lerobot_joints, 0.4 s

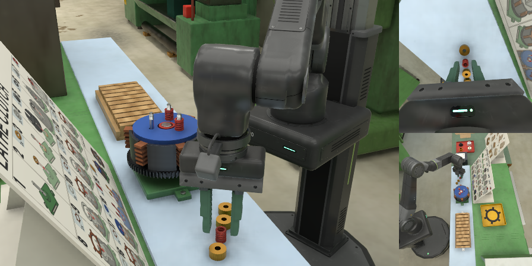R joints -29 52 60 0 68 -6, 638 249 36, 0 0 -100, 58 -81 0, 29. Torso joints 390. Base. Camera 1024 593 429, -64 -64 -43, -71 70 0
{"j1.pos": -29.3, "j2.pos": 52.4, "j3.pos": 59.9, "j4.pos": -0.1, "j5.pos": 67.6, "j6.pos": -6.4, "grip.pos": 26, "t1.pos": 390.4, "forward.pos": 0.0, "left.pos": 0.0, "turn_left.pos": 0.0}

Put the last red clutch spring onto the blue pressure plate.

{"j1.pos": -29.3, "j2.pos": 53.3, "j3.pos": 60.8, "j4.pos": -0.1, "j5.pos": 65.8, "j6.pos": -6.3, "grip.pos": 26, "t1.pos": 390.4, "forward.pos": 0.1, "left.pos": 0.0, "turn_left.pos": 0.0}
